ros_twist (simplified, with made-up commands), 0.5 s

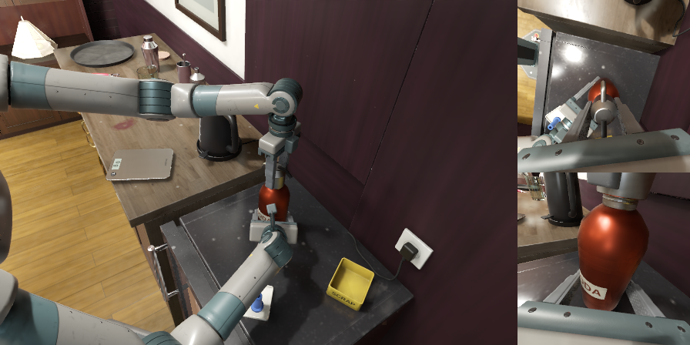R 726 -17 51, 45 73 -51, 85 -52 0, 89. L 722 -22 218, 0 0 -100, 91 42 0, 49. Base. Camera 327 -573 855, 38 63 -68, 87 -49 4

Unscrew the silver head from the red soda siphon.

right_twist: {linear: {x: 0.000, y: 0.000, z: 0.000}, angular: {x: 0.00, y: 0.00, z: 0.00}}
right_gripper: {position: 0.079}
left_twist: {linear: {x: 0.000, y: 0.001, z: 0.000}, angular: {x: -0.01, y: 0.00, z: 0.00}}
left_gripper: {position: 0.084}
cmd_vel: {linear: {x: 0.000, y: 0.000}, angular: {z: 0.000}}
